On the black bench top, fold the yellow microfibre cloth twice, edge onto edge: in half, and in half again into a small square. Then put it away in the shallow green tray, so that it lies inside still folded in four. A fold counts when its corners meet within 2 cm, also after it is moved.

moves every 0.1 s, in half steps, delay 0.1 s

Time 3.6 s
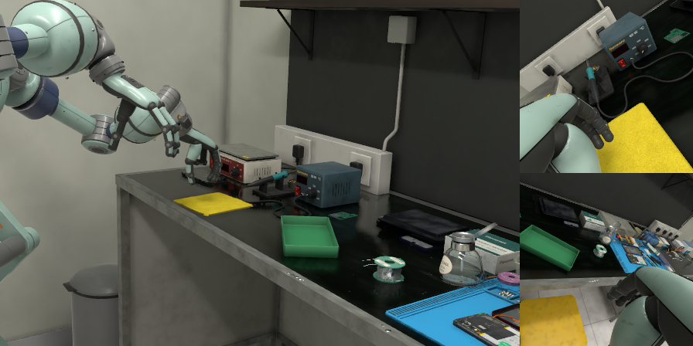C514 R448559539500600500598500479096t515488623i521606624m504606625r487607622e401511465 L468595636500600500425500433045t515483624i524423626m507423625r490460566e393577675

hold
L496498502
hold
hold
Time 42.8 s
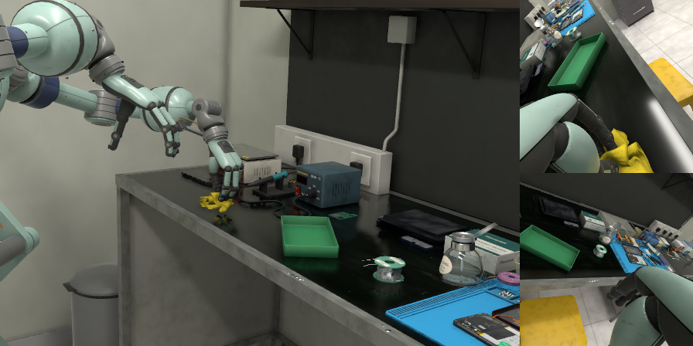C514 R447559539500600500598500479096t515488623i521606624m504606625r487607622e401511465 L480605635493599508433489574004t515462624i524443625m506444625r489456556e393561685

L509484490518500516500
L513480484524500521500i499506498
L516484480524500521500
L515492479523500519500
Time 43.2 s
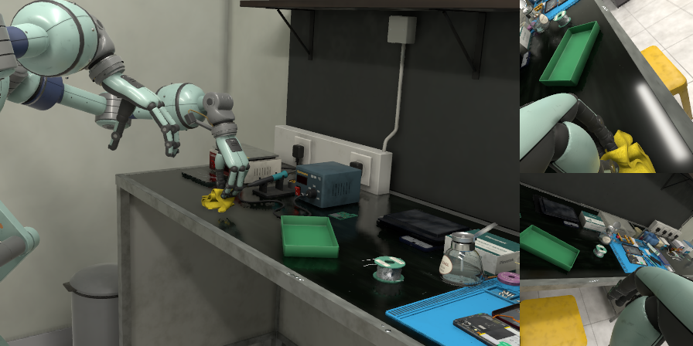C514 R448559539500600500598500479096t515488623i521606624m504606625r487607622e401511465 L483602633480595522436470571004t515463624i524444625m506444625r489456556e404562676

L515504479515500511500
L514512481506500504500
L508516488497500499500t501486495
L504510494493500494500
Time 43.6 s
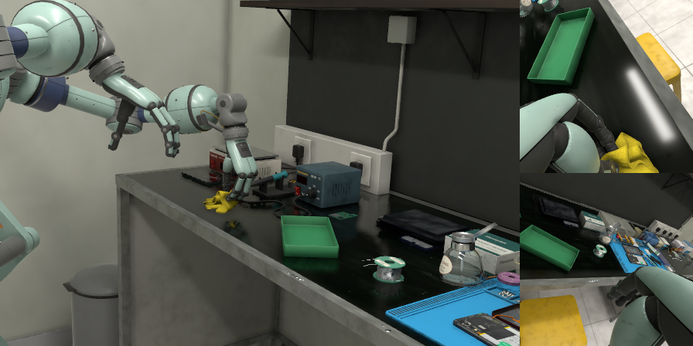C514 R448559539500600500598500479096t515488623i521606624m504606625r487607622e401511465 L486604629475593527438463569004t515463624i524444625m506444625r489456556e411563669

hold
L497500499
hold
hold
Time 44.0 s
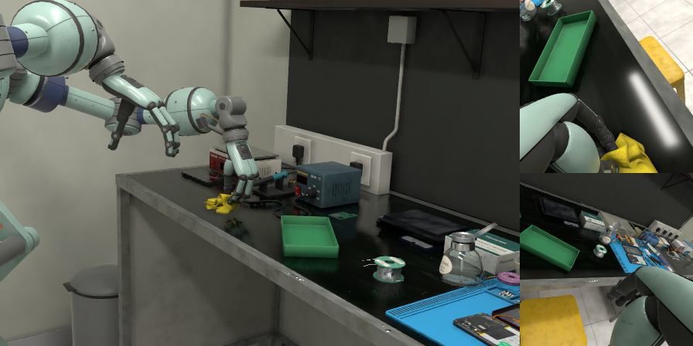C514 R447559539500600500598500479096t515488623i521606624m504606625r487607622e401511465 L486605628477594526437465570004t515463624i524444625m506444625r489456556e410563670

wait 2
Lt501493497i499500499m500501498r500501503
Lt500505500i500492500m500492500r500501505
Lt500512501i500488501m500487501r501503507
Lt500514501i500488501m500488501r500501506
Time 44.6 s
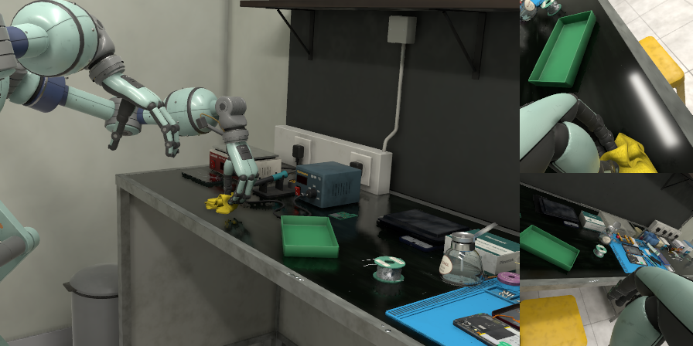C514 R448559539500600500598500479096t515488623i521606624m504606625r487607622e401511465 L486605628477594526437465570011t515465624i523439625m506439625r490458560e410563670

Li500493500r500501505
Lt500504500i500498500m500498500r500501503
hold
Lt500499500
